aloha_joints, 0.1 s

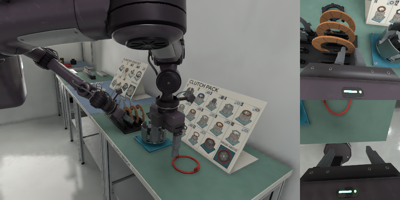R joints 104 50 -116 103 -73 5 -41, 475 -253 162, 0 0 -100, 4 -100 0, 88. L joints 53 49 -94 103 0 -54 92, 566 154 62, 76 0 -65, 0 -100 0, 25. Torso joints 863. Base. Camera 141 -664 495, 52 78 -33, 84 -54 3
[0.917, 0.847, -1.635, 1.803, 0.006, -0.951, 1.605, 0.22, 1.820, 0.874, -2.023, 1.793, -1.283, 0.094, -0.715, 0.80, 0.863, 0.000, 0.000, 0.000]

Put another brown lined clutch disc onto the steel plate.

[0.922, 0.860, -1.619, 1.831, -0.014, -0.971, 1.606, 0.00, 1.820, 0.875, -2.023, 1.794, -1.283, 0.094, -0.714, 0.80, 0.863, 0.000, 0.000, 0.000]
